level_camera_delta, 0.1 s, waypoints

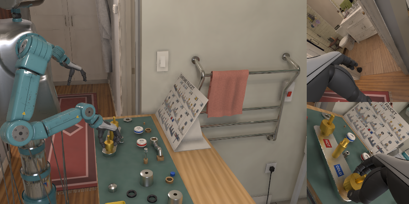R -191 718 1182, 0 100 0, 88 0 48, 36, tips 13 21 124, 25 72 125, 6 72 125. L -466 617 1752, 0 100 0, -71 0 -71, 96, tips 15 12 123, 21 -106 124, 4 -106 125. Base. Camera 780, 1 39 92, 100 -2 0

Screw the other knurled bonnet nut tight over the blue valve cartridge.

R500500502500565500485t511534489i497483496m499483494 L499500501 B500500500
